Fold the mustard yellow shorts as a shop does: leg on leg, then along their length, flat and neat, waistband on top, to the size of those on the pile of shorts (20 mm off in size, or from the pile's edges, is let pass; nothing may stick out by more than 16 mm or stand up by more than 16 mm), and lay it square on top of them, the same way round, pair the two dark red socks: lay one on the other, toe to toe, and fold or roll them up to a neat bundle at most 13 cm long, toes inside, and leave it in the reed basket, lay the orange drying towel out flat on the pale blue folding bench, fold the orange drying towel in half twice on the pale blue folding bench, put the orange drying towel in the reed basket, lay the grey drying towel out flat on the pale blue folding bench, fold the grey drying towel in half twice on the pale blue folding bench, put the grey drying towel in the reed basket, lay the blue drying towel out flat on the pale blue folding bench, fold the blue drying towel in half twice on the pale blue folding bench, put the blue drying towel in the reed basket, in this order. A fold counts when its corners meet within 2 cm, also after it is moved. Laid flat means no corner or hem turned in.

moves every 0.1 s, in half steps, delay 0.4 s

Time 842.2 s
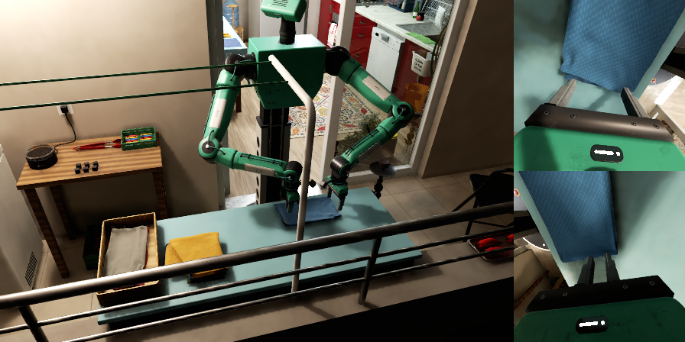C536 R538789578499600507521507402020e452730609 L593800601499600503463497593088e664704645

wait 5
L498504499
L498510499500498500500
L499512502
L499510502
L499506502
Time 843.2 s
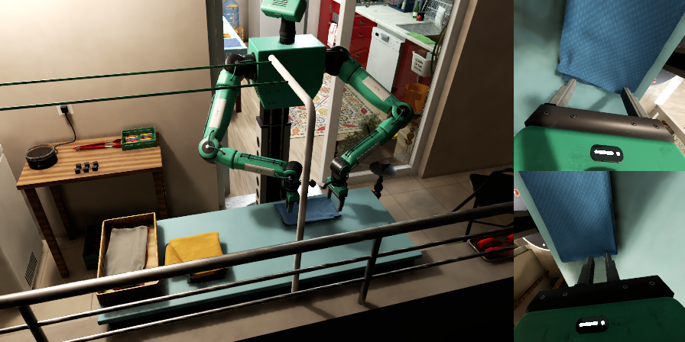C536 R538789578499600507521507402020e452730609 L593801601499600503463497593088e664705645

hold
hold
hold
hold
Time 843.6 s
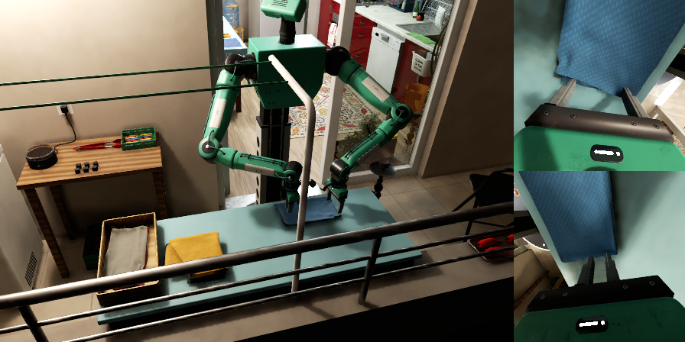C536 R538789577499600507521507402020e452730609 L593803601499600503462497592088e663707645

hold
L499500502
L499502502
L499504502
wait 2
L499500502
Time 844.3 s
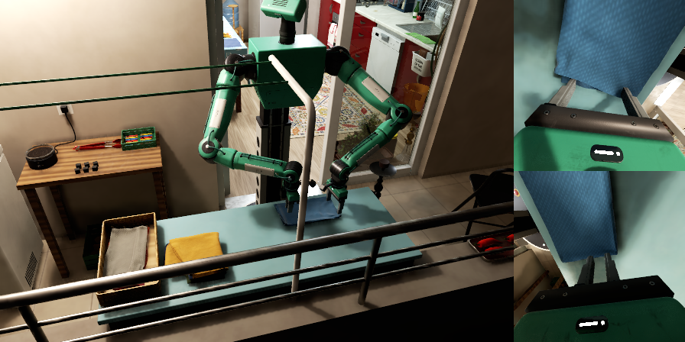C536 R538789578499600507521507402020e452730609 L593804601499600503462497592088e663707645

L499502502
hold
L500502504
hold
L499502502
L499502502501500498500
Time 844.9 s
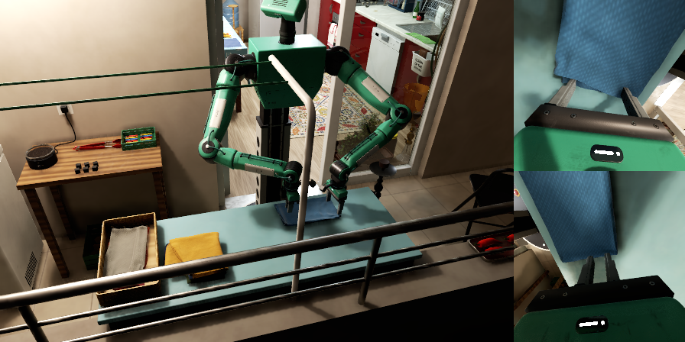C536 R538789578499600507521507402020e452730609 L593805601499600503462497592088e663707645

hold
hold
hold
hold
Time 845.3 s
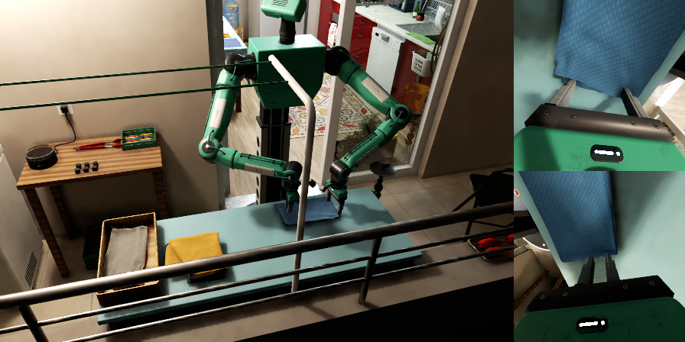C536 R538789578499600507521507402020e452730609 L593805601499600502462498592088e663707646

L499504502500500500500
hold
L500502504502500501503
L499502506
L498502505500500500507
L497502507
L499504508502500501510
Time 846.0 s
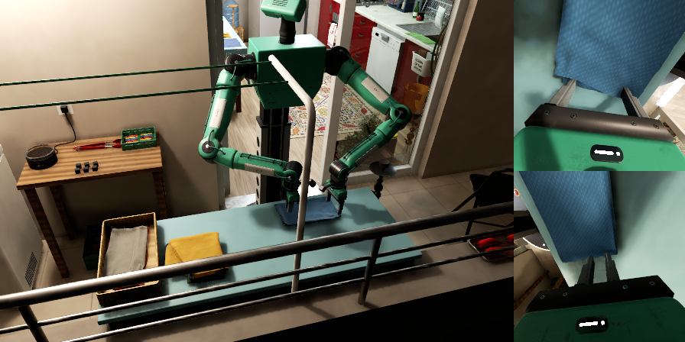C536 R538789578499600507521507402020e452730609 L593805601500600502462498593088e662708645

L499504508
L498504505
hold
hold
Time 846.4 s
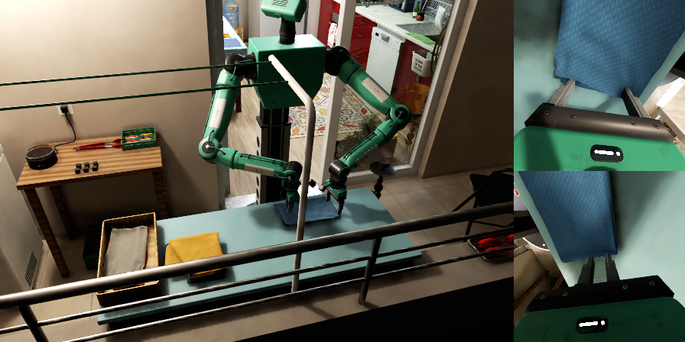C536 R538789578499600507521507402020e452730609 L592805602500600501462499593098e663708646

hold
L499504506502500501504
L499504508
L497502507
L498504505
hold
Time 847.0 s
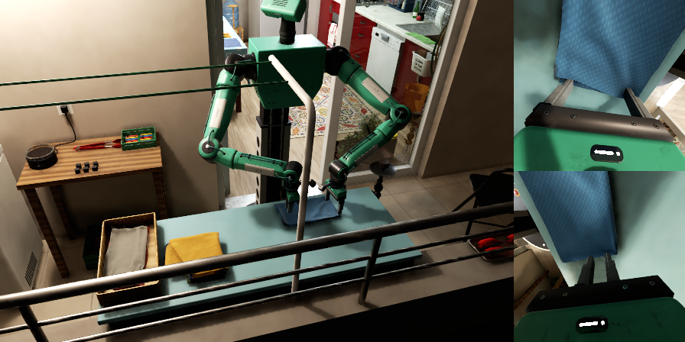C536 R538789578499600507521507402020e452730609 L592805602500600501462499593098e663708646

hold
L498496504
L498492504502500501490
L498484504502504501500
L496476505500508500490
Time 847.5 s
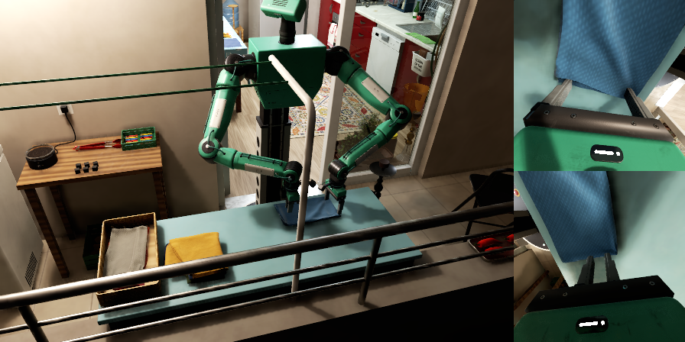C536 R538789578499600507521507402020e452730609 L592805602499600501462499593102e663708646

L495474506498508499500
L495476506498506499496
L496482505498504499500
L497488503500504500500
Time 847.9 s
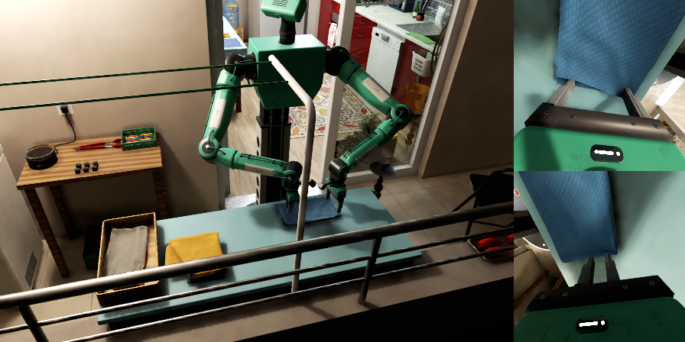C536 R538789577499600507521507402020e452730609 L592802603499600502465498594084e664706646

hold
hold
hold
R499504508 L498500504500500500496
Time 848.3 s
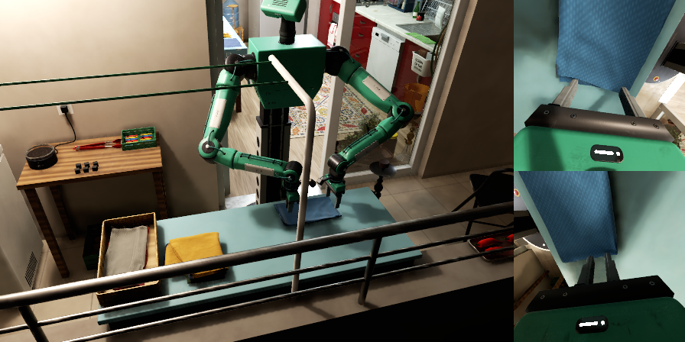C536 R538789578499600507521507402020e452730609 L591798604500600501468499595080e664705646

R497510516498500499503 L494500504498502499488
R496516524 L491500505498504499500
R494518528497498501500 L491500505500504500492
R493520530496498500500 L489502504500504500500
R495520531496500498500 L489502504500504500491
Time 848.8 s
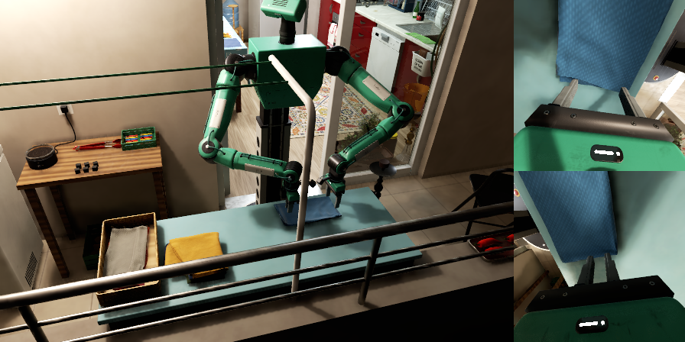C536 R538789578499600507521507402020e452730609 L591798604500600501469499595080e664705646

R495520531 L489502506500504500500
R496520529498500499505 L489502506498506499486
R496522529496500500500 L491502505498506499500
R495522526494500499507 L491504505500506500493
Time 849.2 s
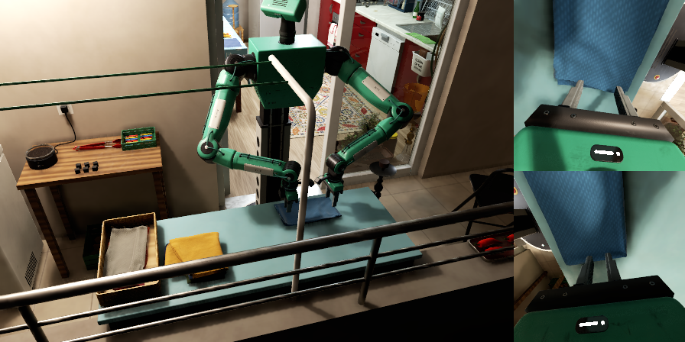C536 R537794583499600504522505402023e450732612 L589799604500600501472499596060e663705645

R496526520 L493512506500506500500
R496528514498500499500 L498516505498504499500
R499520506 L498516504
R500510504 L498512504500502500500
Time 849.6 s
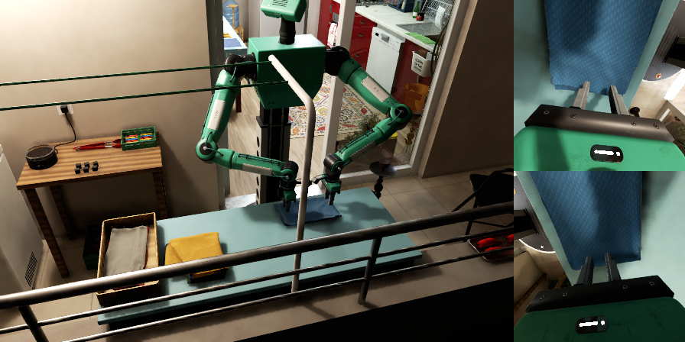C536 R537799589499600502521502402023e448735616 L587800605500600500476500597037e662706644

L498506504
hold
hold
hold
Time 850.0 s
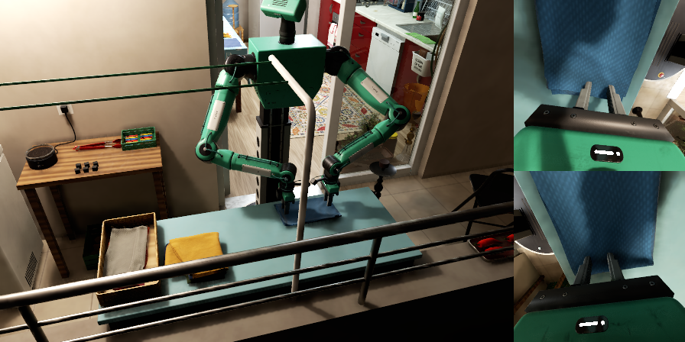C536 R536804592500600500521500402030e447737618 L586803606501600500478501598030e661708644

hold
hold
R500498500
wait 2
R499500502
hold
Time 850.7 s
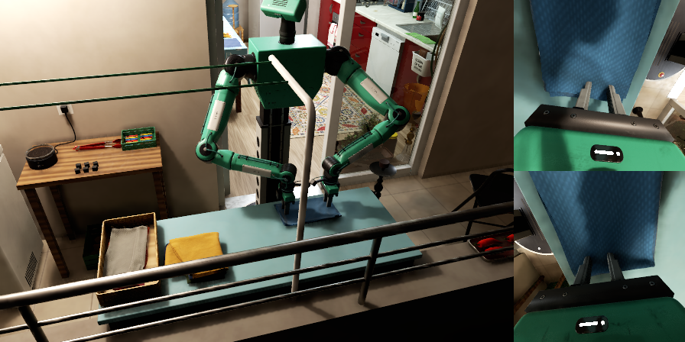C536 R536805592500600500521500402030e447737619 L586804606500600500479500598030e660708644

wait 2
R499500502 L499500502
R499502502 L499502502
R499502502 L499502502
hold
R499502502 L501502503
hold
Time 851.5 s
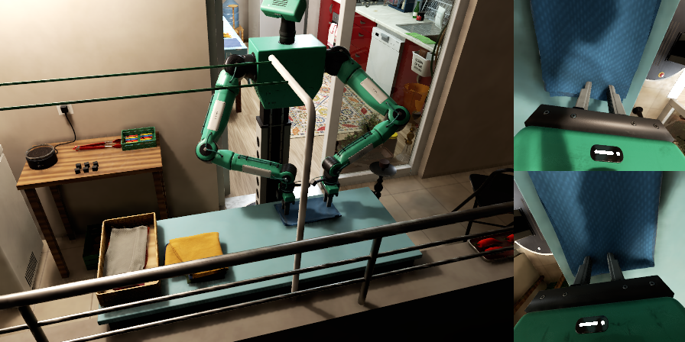C536 R536805592500600500521500402030e447737619 L586804606500600500479500598030e660708644

hold
L500500500
hold
hold
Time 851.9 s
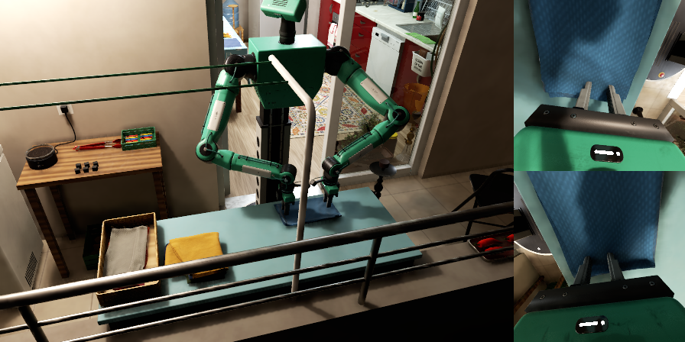C536 R536806592500600500521500402030e447737619 L586805606500600500479500598030e660709644

hold
L498500504
R499500506 L499500508
R497500512 L497500512
R495500515 L495500515
R496500518 L496500518
R496500518 L496500518
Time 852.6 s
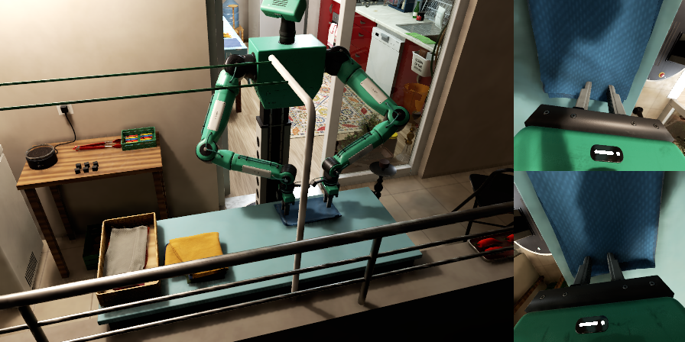C536 R536806592500600500521500402030e447737619 L586805606500600500479500598030e660709644

R496500518 L497502516
R496502514 L496502514
R498502510 L498500510
hold
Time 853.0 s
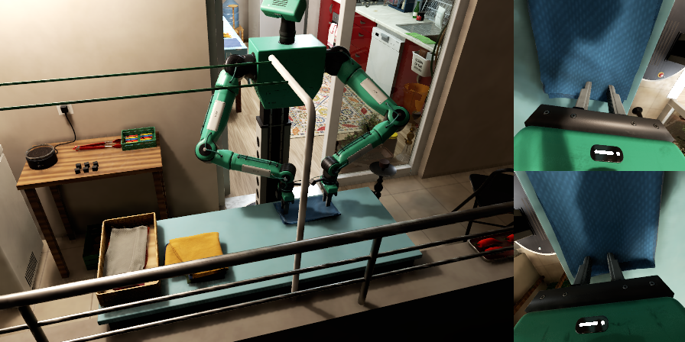C536 R535806595500600500521500402030e446737620 L585805609501600500479500598030e661709645

hold
hold
hold
hold
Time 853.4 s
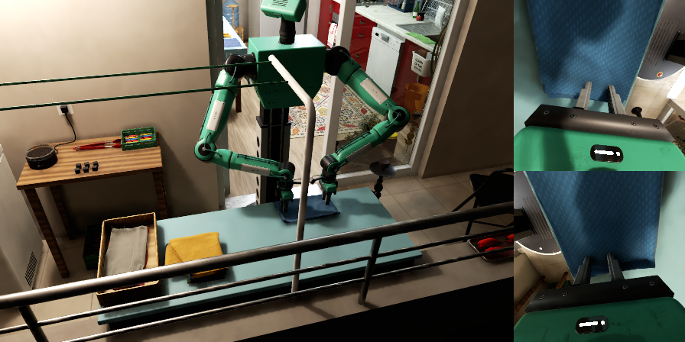C536 R535806597500600500521500402030e445738621 L585805611501600500479501598030e661710646

R498500504 L498500504
R498500510 L499500508
R498500514 L496502514
R496500518 L496500520
R495502522 L495500522
R494500524 L495502522
R495500522 L495500522
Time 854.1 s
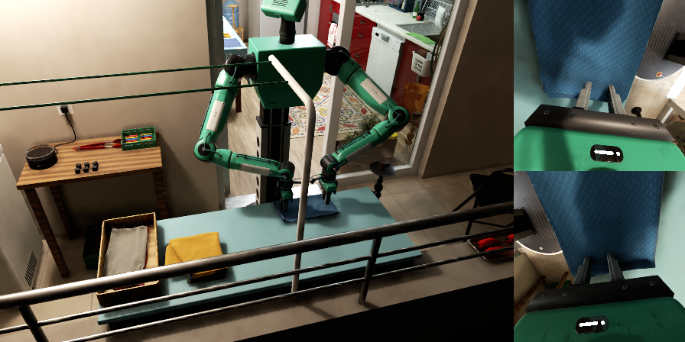C536 R535806598500600500521500402030e445738621 L585805612501600500479500598030e661710646

R496502520 L497500521
R496502520 L496502518
R496500518 L497500516
R497500512 L497500512
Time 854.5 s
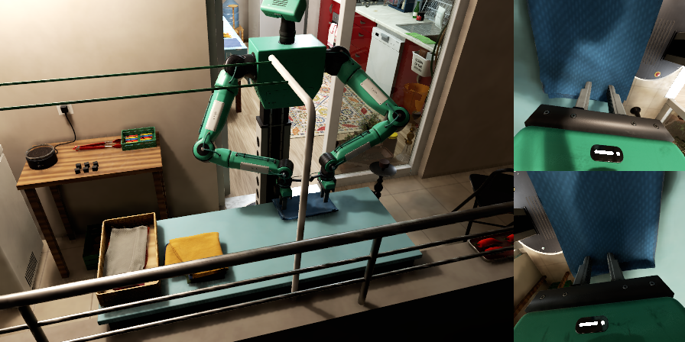C536 R534806603500600500521500402030e443738623 L584805616500600500479501598030e662711647

hold
hold
hold
hold
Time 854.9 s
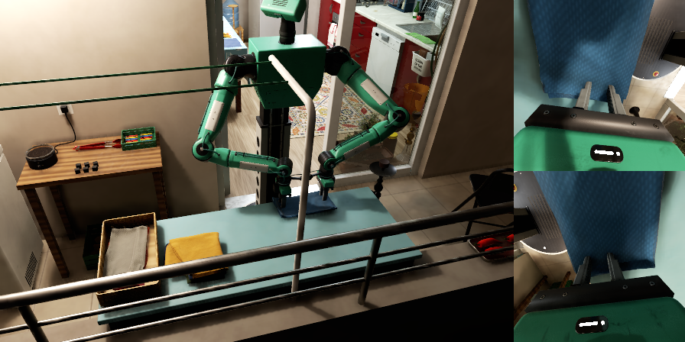C536 R533806606500600500521500402030e442739624 L583805620501600500479501598030e662712648

hold
R499490502 L498490504
R497480503496500498500 L500478504497500501503
R488472503485500495500 L503470508486500498503
R477470507474500495504 L508470512474500495500
R475472513468500492500 L507472518468500492500
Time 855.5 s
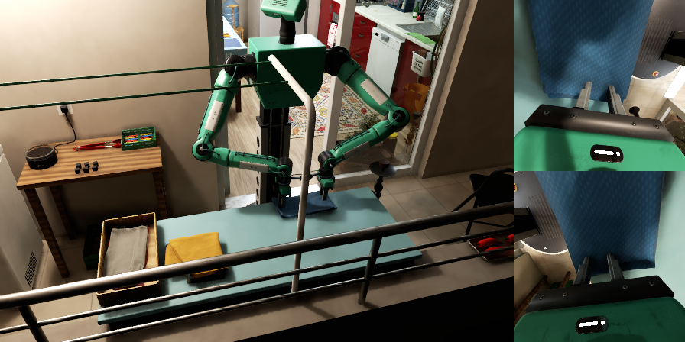C536 R533806606500600500521500402030e442739624 L583805620501600500479500598030e662712648

R477476516468500492506 L504476521466500492505
R485484519468500492500 L502484521466500492500
R493490521466500492504 L497492521466500494503
R496494524466500494500 L494494524466500494500e493528516
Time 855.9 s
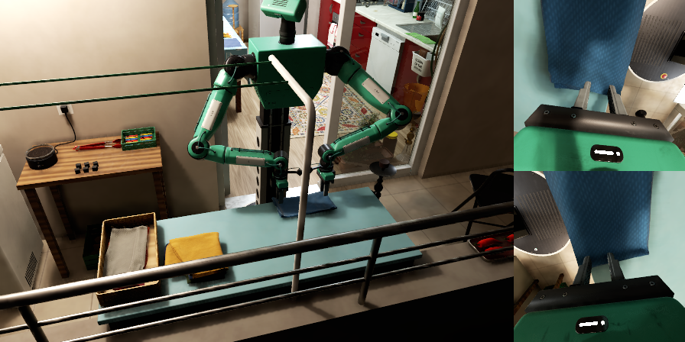C536 R530800607503599486521486403034e437738626 L584799622503599486479514597033e666710651

R495494526466500494503 L494494528466500492504
R494496528466500492500 L492494527466500492500
R492498527466500492503 L492496527466500492500
R493500525466500492500 L495500526466500492500
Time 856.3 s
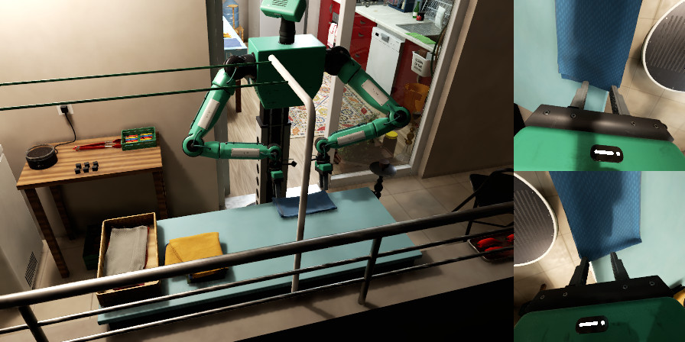C536 R527797611508592462520461410041e429738632 L584796626508592462481539590041e667714656

R496502524468500492500 L495504526468500494504
R496508524466502492500e500514529 L493508525466500494500
R494514524466502494504 L493514525466500492500e472546529
R496518520466500494500 L495518522466500492500e476548544
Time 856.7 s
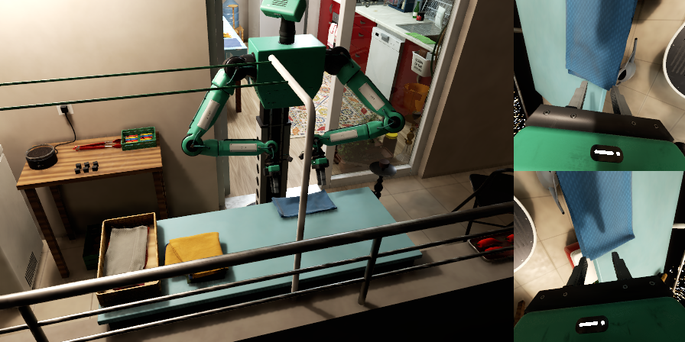C536 R525796617513579440517438423047e426741640 L583795632513579440484562577045e664722660

R496520518466498492500 L496520518468500492503e478548554
R499528513470498493500 L497528512472500494500e481542553
R499532506478500495500 L499532506476500496500e482534545
R500528500486500496500 L501528503484500497500e485522528
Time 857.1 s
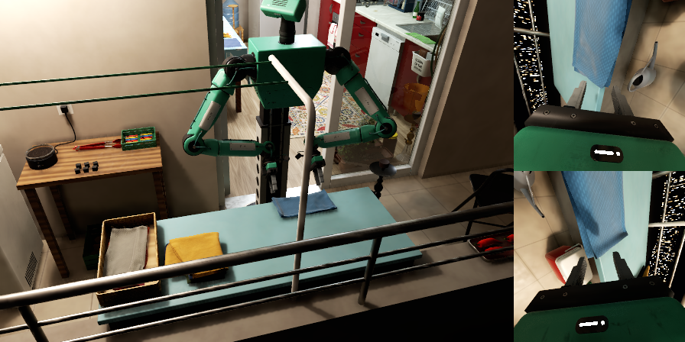C536 R524799622516561422513420441051e426744647 L582798637517561422487580559049e659732666

R500518500492500499500 L499518502492500499500
R500508500 L498508499
R499502502 L499502502
hold
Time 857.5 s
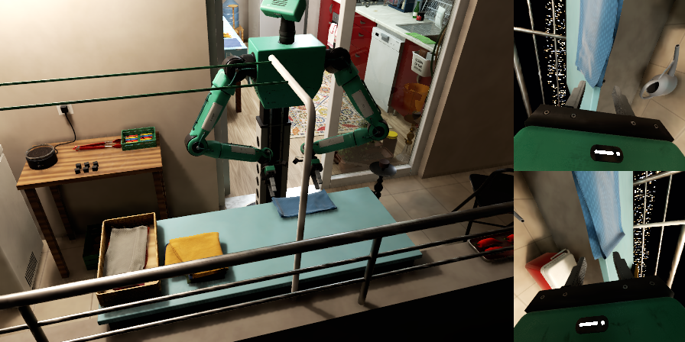C536 R524805624519543412509410458051e428747652 L581804639519543412490590542052e654741677

hold
R500500500495500498500 L500500500495500498500
R501500498488500497500 L503500499488500497500e496508518
R502502496484500497500 L503500497485500495500e498512530
R501502494480500496500 L506498496480502496500
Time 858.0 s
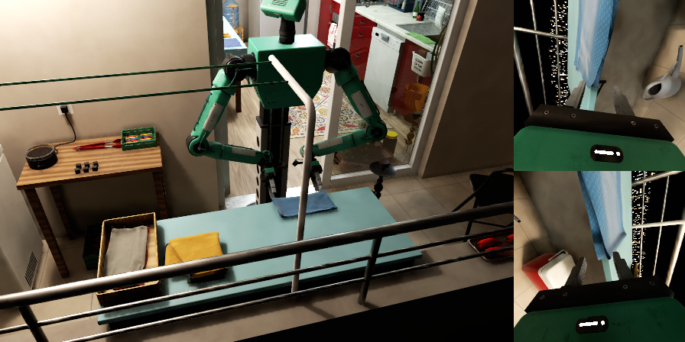C536 R524807624519541411509409460051e430748653 L581806639519541411491591540052e653742679

R501502492478500495500 L504498491478502495500e491514520
R503500488480500496500 L504498486478500495500e490514526
R503500484482500496500 L505500485482500496500e489510515
R503500479484500497500 L504498480486500496500
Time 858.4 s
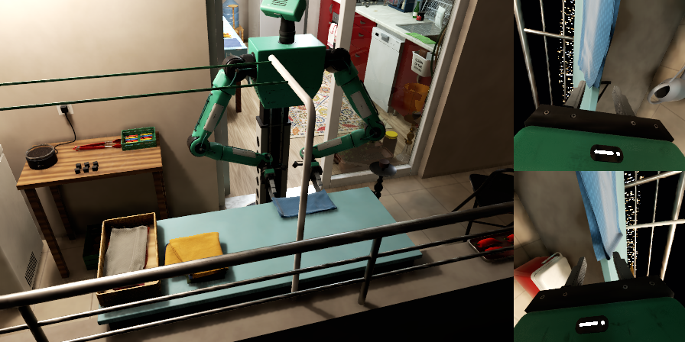C536 R524808623520532407507405469051e431749653 L582807638520532407493595531052e652744682

R506498476488500497500 L506498476488500497500
R506498476492500499500 L506498476490500498500
R503498484494500499500 L503498484494500499500
R501498492496500498500 L501498492496500498500
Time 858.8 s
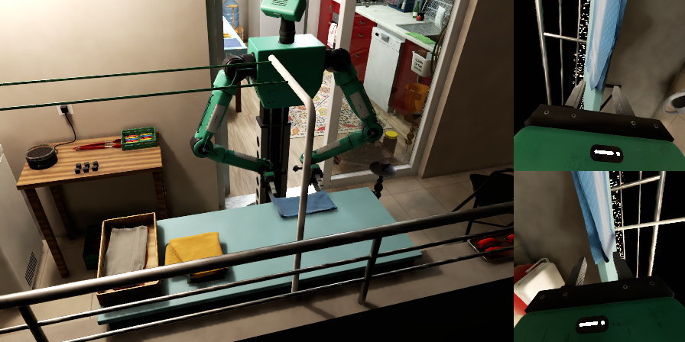C536 R525808620521517404504401483051e434751654 L583806635521517404497598517052e650747686

L501498498
R500498500 L500498500
hold
hold
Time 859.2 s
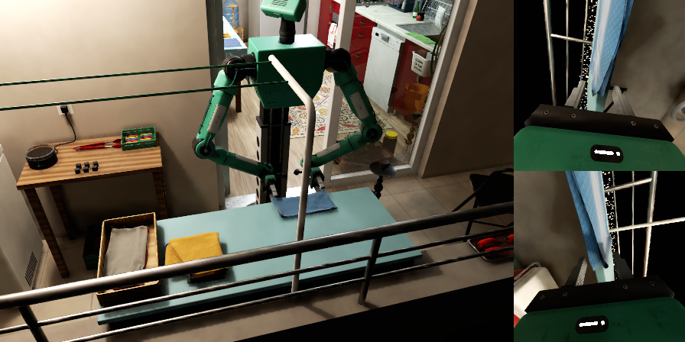C536 R526808615521511403503401489051e437752652 L584806630521511403498599511052e649747685

R499498502500500500497 L499496502500500500497
R500494504500502500493 L499494502499500502493
R500490504 L499492502
R499490506497500501495 L499492502500500500494
R499490506 L499492502500500500500
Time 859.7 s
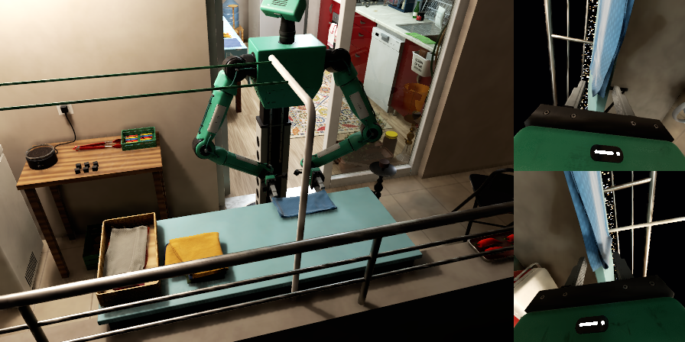C536 R526808615521511403502401489051e437752652 L584806630521511403498599510051e649747684

R499490508500500500493 L499494502500500500494
R498492504 L501494498
R499494497 L502494496
R501496494 L502496496
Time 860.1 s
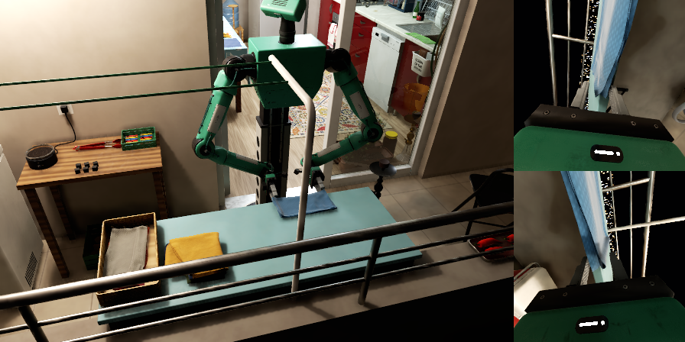C536 R526806616521510403503400490039e437752652 L584805630521511403498599510039e649747684

R501498492 L501498494500500500497
R502500495
R502500496500500500497 L501498498
hold
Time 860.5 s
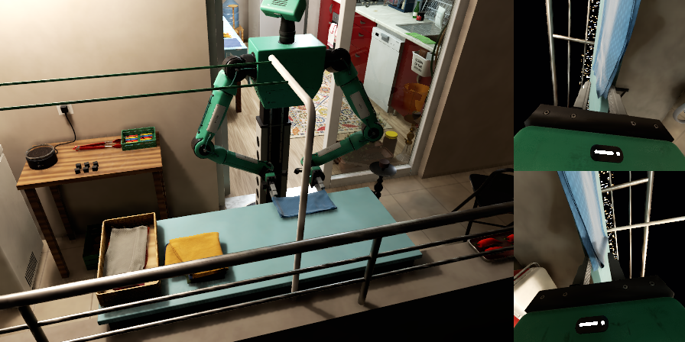C536 R526805616520510403502401490032e436751652 L584804629521511403498599510033e650746684

hold
R499498502
hold
hold
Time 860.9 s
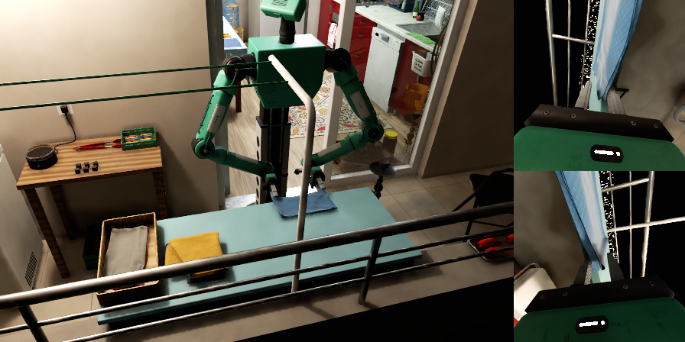C536 R526805614520510403502401490029e436751652 L584804628521511403498599511030e650746684

hold
R499500502500500500490 L499502502498500499489
R499502502 L500504500
hold
R501500503500500500490 L499500502500500500493
R500502504500500500490 L499502502
R499502506500500500503 L499504502
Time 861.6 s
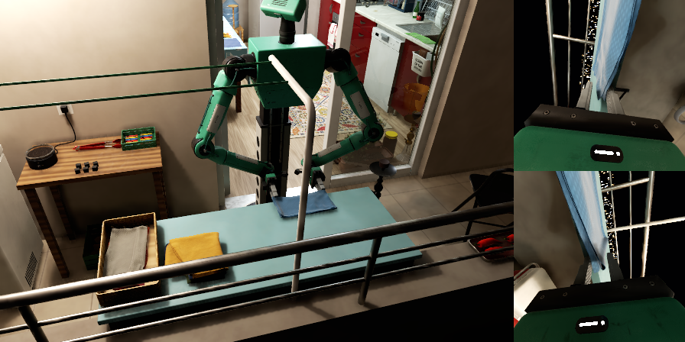C536 R526805614520510403502401490020e436751652 L584804628521510403498599510019e650746684

R498502505
R498500504498500499495 L498500504500500500495
R499500506 L498502504
R499502508500500500500 L498502505500500500503
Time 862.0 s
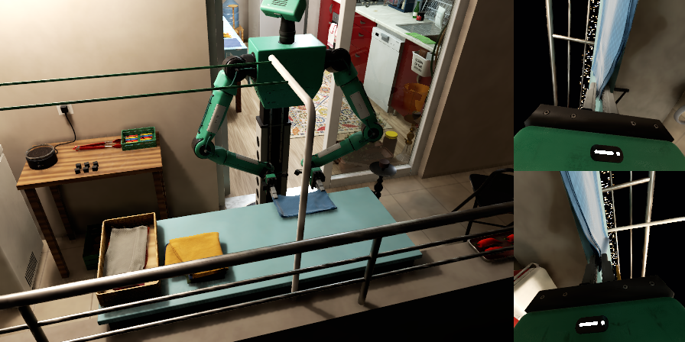C536 R526806615520511403503401490012e436751652 L584805628521510403498599510012e649746684

R498502505500500500503
R499500502
L501500503500500500497
R500498500500500500495
